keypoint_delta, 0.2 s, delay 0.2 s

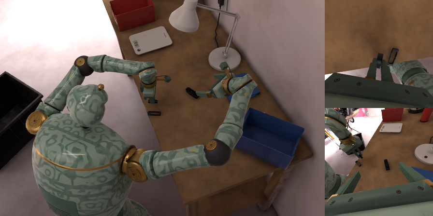R 104 1051 855, -58 59 56, 69 -1 73, 110. L -153 1200 903, 0 100 -1, -8 -1 -100, 13. Camera 2053, -7 81 58, 100 9 0

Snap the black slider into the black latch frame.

R500500500 L506505497489495485487500459
